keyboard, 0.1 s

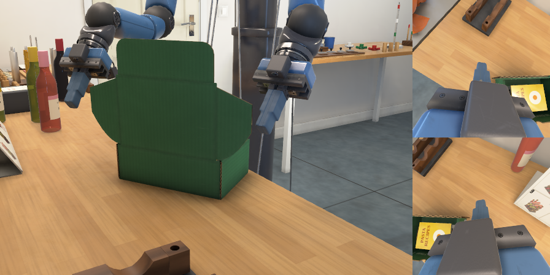R -281 199 877, -18 72 -67, -97 0 26, 0. L 101 200 701, -40 72 -57, -82 0 57, 0. Base. Camera 371, 0 30 95, 100 0 0

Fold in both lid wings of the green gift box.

-
